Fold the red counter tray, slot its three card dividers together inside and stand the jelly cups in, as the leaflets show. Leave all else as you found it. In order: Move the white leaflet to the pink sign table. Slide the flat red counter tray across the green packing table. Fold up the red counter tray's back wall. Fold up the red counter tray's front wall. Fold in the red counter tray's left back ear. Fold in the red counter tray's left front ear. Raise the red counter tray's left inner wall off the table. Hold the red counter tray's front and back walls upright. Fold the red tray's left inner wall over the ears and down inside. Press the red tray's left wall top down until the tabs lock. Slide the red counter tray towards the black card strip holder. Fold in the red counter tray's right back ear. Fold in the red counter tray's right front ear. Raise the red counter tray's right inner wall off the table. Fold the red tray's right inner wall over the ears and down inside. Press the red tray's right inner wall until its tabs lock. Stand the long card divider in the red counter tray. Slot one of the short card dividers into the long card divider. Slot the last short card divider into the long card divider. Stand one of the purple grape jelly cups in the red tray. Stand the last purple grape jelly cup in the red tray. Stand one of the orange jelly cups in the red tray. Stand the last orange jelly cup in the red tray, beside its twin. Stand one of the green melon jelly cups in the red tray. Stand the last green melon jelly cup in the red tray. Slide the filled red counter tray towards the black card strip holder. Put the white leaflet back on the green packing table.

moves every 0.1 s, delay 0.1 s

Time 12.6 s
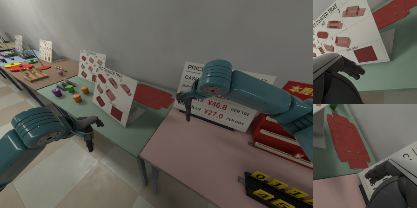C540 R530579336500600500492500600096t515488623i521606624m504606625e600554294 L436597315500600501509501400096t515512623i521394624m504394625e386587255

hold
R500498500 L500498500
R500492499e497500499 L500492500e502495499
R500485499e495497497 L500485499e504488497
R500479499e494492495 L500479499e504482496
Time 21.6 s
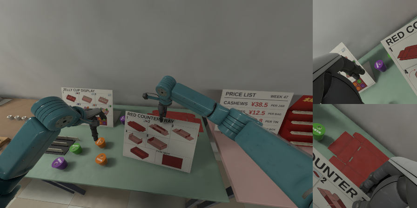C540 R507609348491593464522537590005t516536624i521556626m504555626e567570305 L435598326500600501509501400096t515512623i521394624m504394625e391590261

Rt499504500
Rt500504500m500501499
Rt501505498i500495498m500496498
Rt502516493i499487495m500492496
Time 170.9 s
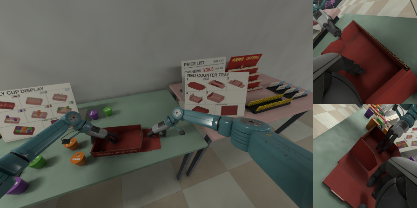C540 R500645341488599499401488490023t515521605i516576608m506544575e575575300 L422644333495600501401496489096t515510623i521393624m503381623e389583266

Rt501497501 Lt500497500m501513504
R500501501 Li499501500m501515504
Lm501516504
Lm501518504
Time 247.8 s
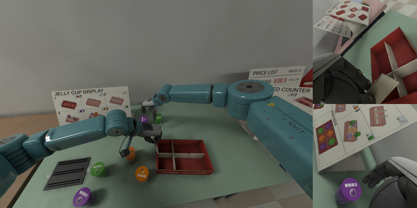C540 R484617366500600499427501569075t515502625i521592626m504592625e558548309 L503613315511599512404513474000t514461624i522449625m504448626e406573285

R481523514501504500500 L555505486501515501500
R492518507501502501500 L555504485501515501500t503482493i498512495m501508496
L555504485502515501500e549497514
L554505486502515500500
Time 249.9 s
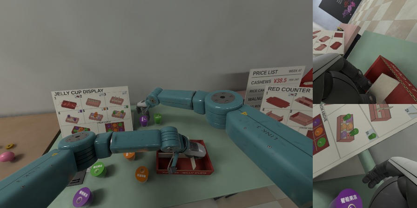C540 R479624369500600500430500571075t515502625i521592626m504592625e549554307 L542627305512597521401512501000t515461624i523449625m504448626e441580289

L500513500i497513494
L500514500
L500515500
L500515500
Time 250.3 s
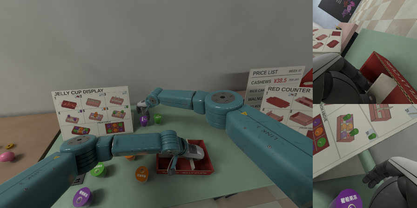C540 R479624369500600500430500571075t515502625i521592626m504592625e549554307 L542632305512597521401512502000t515461624i521449625m504448626e441582288

L500516500e501504497
L500512500
L500506500
hold
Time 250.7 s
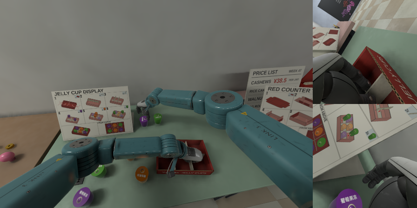C540 R479624369500600500430500571075t515502625i521592626m504592625e549554307 L542637305512597521401512502000t515461624i521449625m504448625e442584287

hold
R500513500t500504500i500496500m500494500 L500501501t502490497i499506497m500504498
R499525499t500509500i500490500m500489500 L500500502t501500500i500501500m500501500
R499525499t500510500i500489500m500488500 Lt500501500i500499500m500499500
R499515500t500510500i500490500m500488500 L500499501t500501500i500499500m500498500
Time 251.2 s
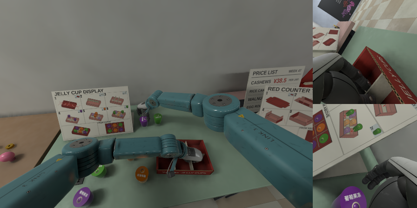C540 R479630369500600500430500571061t515508625i521585626m504584625e546560306 L542637305512597521401512502000t515463624i521448626m504448626e442584287

R500507500t500509500m500495500 L500498500t500501500i500498500m500498500
Rt500498500i501500500m500501500 L500496500t500502500i500497500m500497500
Rt500501499i500498499m500501499 L500491500t500509500i500490500m500490500
R500500500t501506499i500496499m500498499 L500484500t500514500i500485500m500485500
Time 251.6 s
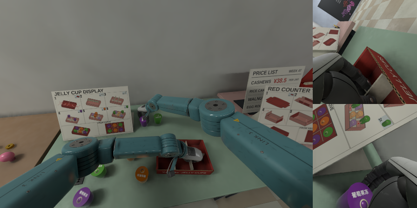C540 R479633369500600500430500571052t515512625i521580626m504579625e546561306 L542636305512597521401512502005t515465624i521445626m504444626e442583288

Rt501508499i500494499 L500473500t500517500i500483500m500487499
R500496500 L498464498t500518500i500482500m500486500
R500481500t500510499i500492499m500495499 L491464496500502500500t500518500i500482500m500484500
R500464500m500495500e511474507 L481472493499504501500t500518500i500482500m500482500
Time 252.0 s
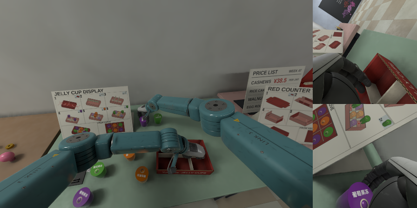C540 R479632369500600500430500571049t515514624i521578625m504578625e547559306 L541624305512597521401512502045t515485625i521423626m504426625e439578291

R500455500m500495500e512468507 L468483490498506502500t500511500m500485500
R502456498500499500500e512469506 L456493487498509502500
R508464493500496500500e520477505 L450498485498510502500
R515474486500491500500e530484503 L449500484497510503500
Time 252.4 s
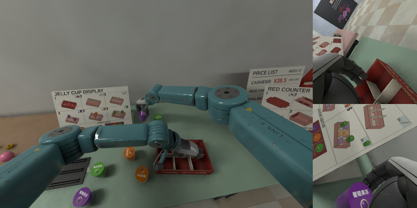C540 R479614368500600501429499571047t515514624i521577625m504576625e553547309 L527618301512598518401510512075t515499625i521409626m504409626e423573291

R525487479499486500500e540491501 L449501484497510503500
R532496473499482500500 L449500484497511503500
R535500469499480500500 L449500484497511503500
R535500468499479500500 L449500484497511503500e460486482
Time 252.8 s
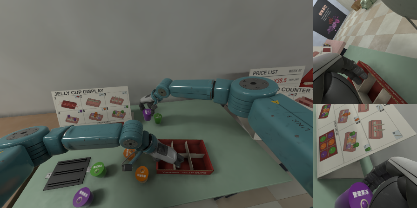C540 R490609359500600500416500554047t515514624i521577625m504576625e572544308 L505617294511598514404507526075t515499625i521408626m504408626e404569286

R535501468499479500500 L449501484497510503500e461486479
R535501469500479500500 L449500485498510503500
R535501469500480500500 L449500484497511503500
R535501469499480500500 L449500484497511503500
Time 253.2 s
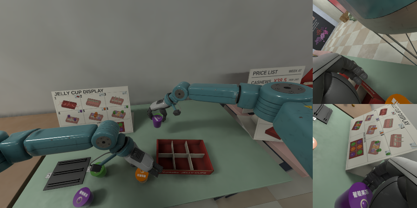C540 R504609346500600501404499527047t515514624i521577625m504576625e589547302 L484617288509599510408504540075t515499625i521408626m504408626e388564276

R535501469499479499500 L449501484497510503500
R535501469499479499500e529503483 L449501484497510503500
R535501469499479500500e528502482 L449500484497510503500
R536501469499479500500e527503481 L449500485498511503500
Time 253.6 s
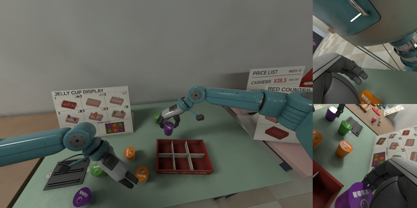C540 R519610333500600501400500498047t515514624i521577625m504576625e602549295 L462617281506600505415502553075t515499625i521408626m504408626e376560262

R536501468499480500500e524503481 L449500485498511503500
R535501469499480500500e522501481 L449500485498510504500
R535501469499479499500 L450502485497510504500
R535501469499479499500 L453505486497510503500
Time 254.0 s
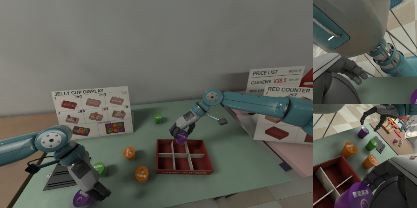C540 R533610320500600501405500470047t515514624i521577625m504576625e612549286 L441617275502600503424500565075t515499625i521408626m504408626e368555249

R535501469499480500500 L465514489498507502500
R534502470499480500500 L479521493499504502500
R529507474499483500500 L491517497
R522514480499486499500
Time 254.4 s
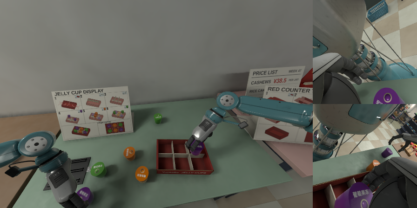C540 R547610307500600501417500444047t515514624i521577625m504576625e619550278 L428623271500600500430500571075t515499625i521408626m504408626e366555243

R513524489499492499500
R506531496
R501535499e496510504
R500534500500500500500e495509505
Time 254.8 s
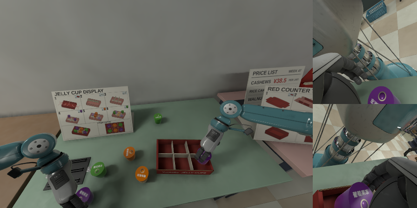C540 R552621303500600500423500436047t515514624i521577625m504576625e619553277 L428624271500600500430500571075t515499625i521408626m504408626e366555243

R500528500
R500520500
R500510500
R500503500
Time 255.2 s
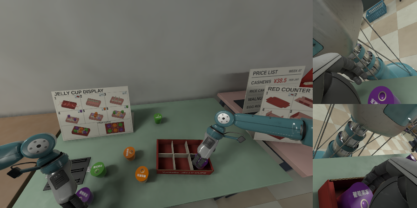C540 R552632303500600500423500436047t515514624i521577625m504576625e617556278 L428623271500600500430500571075t515499625i521408626m504408626e366555243

hold
hold
hold
R500501500t500505500i500497500m500498499 L499513501t500495500i500504500m500505500
Rt500499500i500499500m500499500 L498525501t500490500i500510500m500511500
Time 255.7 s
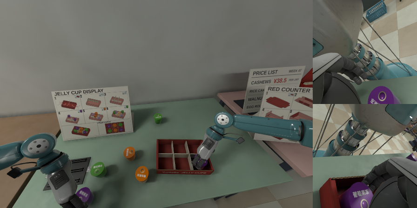C540 R552632302500600500423500436047t515514624i521577625m504576625e617557278 L428624271500600500430500571075t515499625i521409626m504409626e366555244

R500501501i500501500m500501500 L499524501t500489500i500511500m500512500
R501500501t500499500i500502500m500502500 L500515500t500490500i500511500m500512500
Rt500499500i500503500m500503500 L500507500t500490500i500505500m500506500
R501499500t500498500i500503500m500503500 Lt500501500i500500499m500500499
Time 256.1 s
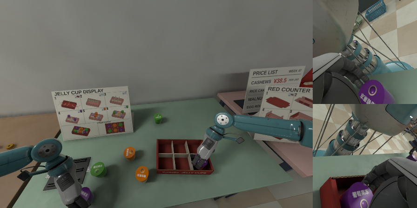C540 R552632303500600500423500436051t515512624i522579625m504578625e617557278 L428632271500600500430500571052t515488625i521420626m504422626e367558245

R500497500t500492500i500508500m500510500 Lt501497499i500502499m500500499
R500495500t500491500i500509500m500511500 L500500500t501493499i499505499m500502499
R500492500t500494500 Lt501491499i499506500
R500488500t501496500 L500497500t501490499i500508499m500505499
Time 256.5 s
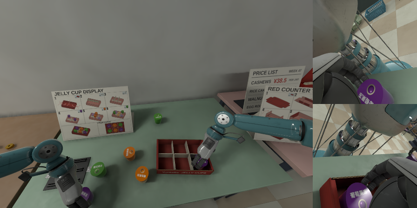C540 R552631303500600500423500436068t514505624i522588625m504588625e618556278 L428633271500600500430500571050t515487624i521421625m504422625e367558245

R501478502t501498500 L500482500t500490499m500505499e498490499
R503470507500502500500 L500466500t500490499i500508499
R510473518500508500500t500501500i500501500 L501458500
R517483530500514500500t500501500 L502458501
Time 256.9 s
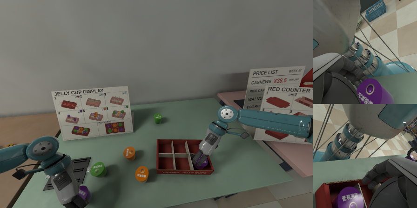C540 R553621305500600500421500438072t515503624i522589625m504590625e620552276 L428623271500600500430499571048t515486624i521422625m504424625e366553243

R521489538500517500500 L508464505
R523491541500517500500e498494504 L516473509
R523491542500517500500 L528485517
R523491543500518500500 L539494524
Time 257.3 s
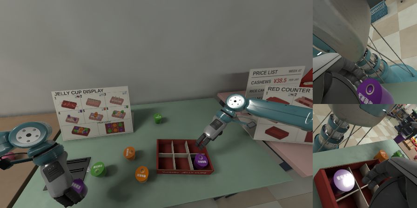C540 R561617318500600500410500456072t515503624i522590625m504590625e620551276 L431611273500600500430499571048t515486624i521423625m504424625e366551245

R524492542500518500500 L545499527
R524492542501518500500 L546500528e528507548
R523492541501518499500 L546501528e531505546
R523491542501518499500 L546501528e535505543
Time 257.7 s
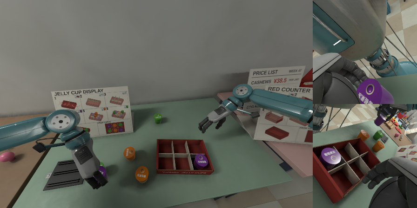C540 R572613338499600500401499484072t515503624i522590625m504590625e616550281 L451610285500600500430500571048t515486624i521423625m504424625e380556269

R523491542500517499500 L546501527e537506539
R522492539501516500500 L546499528e539504535
R514495524501511500500 L545500527e541504532
R505498510 L545500527e544503529
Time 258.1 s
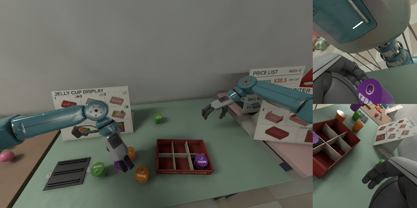C540 R582609354499600500400499508072t515503624i522590625m504590625e611550287 L471610296500600500430500571048t515486624i521423625m504424625e397558285

L545500527e546502526
L546500528e547500522
L546500528e549500519
L546500528e552499516
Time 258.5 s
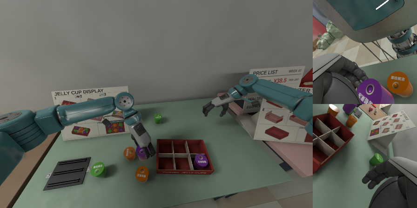C540 R582609356500600500400500509072t515503624i522590625m504590625e610550288 L490610307500600499430500571048t515486624i521423625m504424625e417558294

L545500528e554498512
L543502526e554498507
L534509520
L522517514
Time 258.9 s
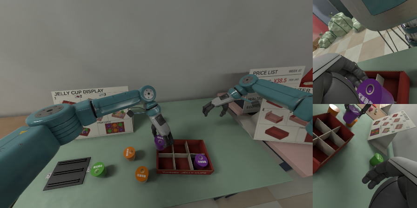C540 R582609355500600500400500509072t515503624i522590625m504590625e610550287 L509611318500600499430500571048t515486624i521423625m504424625e439558298

L510526508
L502531503
L500533500
L500531500
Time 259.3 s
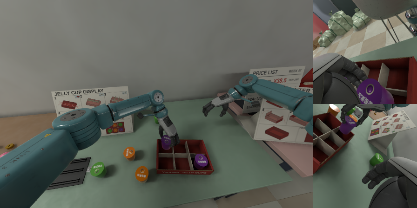C540 R582609355500600500400500509072t515503624i522590625m504590625e610550287 L513622321500600499430500571048t515486624i521423625m504424625e446564296

L500525501
L500519501
L499510500
hold
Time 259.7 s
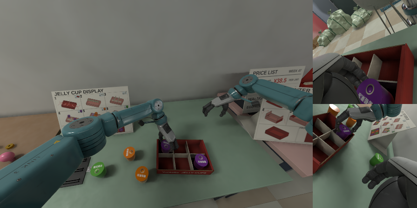C540 R582609355500600500400500509072t515503624i522590625m504590625e610550287 L513632321500600500430500571048t515486624i521423625m504424625e449568294

L500500500
hold
hold
Rt500499500i499502500m500502500 L500500500t500495500i500503500m501502500
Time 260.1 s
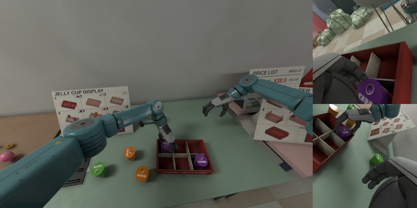C540 R582609355500600500400500509072t515503624i522590625m504590625e610550287 L513632321500600500430500571048t515486624i521423625m504424625e449568294

L500501500t500501500i500501500m500501500
Ri500501500 Li500499500m500499500
Rt500499500 L499500501t500501500i500498500m500498500
L499499501t500501500i500498500m500497500
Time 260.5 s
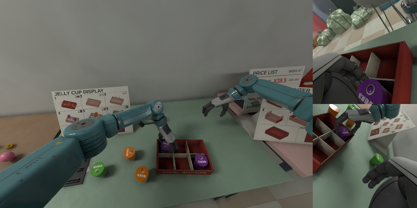C540 R582609355500600500400500509074t515502624i521592625m504592625e610550288 L512632321500600500430500571052t515488624i522421625m504422625e449569294

L499498500t500502500i500497500m500497500
L500497500t500507500i500491500m500490500
R497500498500499500500 L500496500t500508500i500490500m500489500
R482501487500496500500 L500493500
